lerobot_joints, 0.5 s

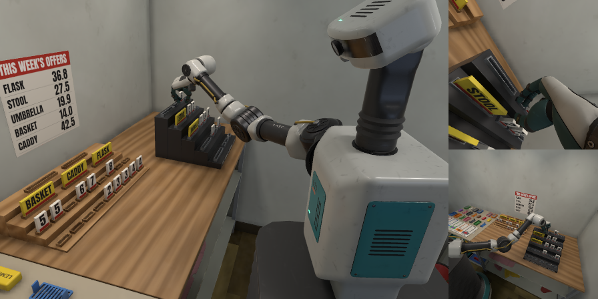R joints 62 57 55 28 -73 -34, 483 -779 238, -4 -47 -88, 98 -17 5, 19, tips 15 30 124, 24 64 125, 6 64 125, -10 41 62, -22 39 58. Torso joints 267. Base. Camera 271 434 619, 1 -90 -44, -99 -5 9
{"j1.pos": 62.0, "j2.pos": 57.2, "j3.pos": 54.9, "j4.pos": 27.7, "j5.pos": -72.7, "j6.pos": -33.8, "grip.pos": 20, "thumb_x.pos": 14.6, "thumb_y.pos": 29.7, "thumb_z.pos": 124.4, "index_x.pos": 23.8, "index_y.pos": 64.0, "index_z.pos": 124.9, "middle_x.pos": 6.4, "middle_y.pos": 63.8, "middle_z.pos": 125.3, "ring_x.pos": -10.0, "ring_y.pos": 40.8, "ring_z.pos": 62.0, "little_x.pos": -21.6, "little_y.pos": 39.2, "little_z.pos": 57.6, "t1.pos": 267.2, "forward.pos": 0.0, "left.pos": 0.0, "turn_left.pos": 0.0}

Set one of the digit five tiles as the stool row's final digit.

{"j1.pos": 61.5, "j2.pos": 46.6, "j3.pos": 67.7, "j4.pos": 20.4, "j5.pos": -84.9, "j6.pos": -20.5, "grip.pos": 20, "thumb_x.pos": 14.6, "thumb_y.pos": 29.8, "thumb_z.pos": 124.4, "index_x.pos": 23.8, "index_y.pos": 64.1, "index_z.pos": 124.9, "middle_x.pos": 6.4, "middle_y.pos": 64.6, "middle_z.pos": 125.1, "ring_x.pos": -10.0, "ring_y.pos": 40.7, "ring_z.pos": 65.3, "little_x.pos": -21.5, "little_y.pos": 39.1, "little_z.pos": 59.9, "t1.pos": 267.2, "forward.pos": -0.1, "left.pos": 0.0, "turn_left.pos": 0.0}
